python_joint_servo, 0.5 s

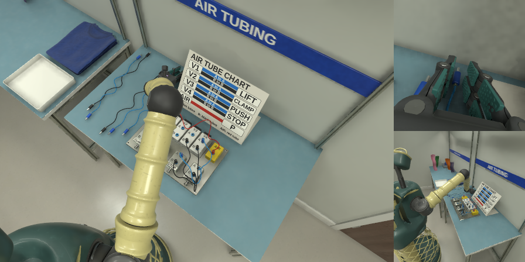R joints 117 15 17 86 47 54 137, 1006 -359 30, 73 -55 -40, -60 -80 0, 24. Torso joints 579. Base. Camera 90 -446 1191, 43 0 -90, -1 -100 0
arm.servo_j([2.050, 0.262, 0.295, 1.497, 0.823, 0.948, 2.395])
arm.gripper.move(0.024)
torso.move(0.579)
base.move(0.000, 0.000, 0.000)

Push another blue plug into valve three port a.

arm.servo_j([2.047, 0.263, 0.296, 1.494, 0.831, 0.941, 2.386])
arm.gripper.move(0.012)
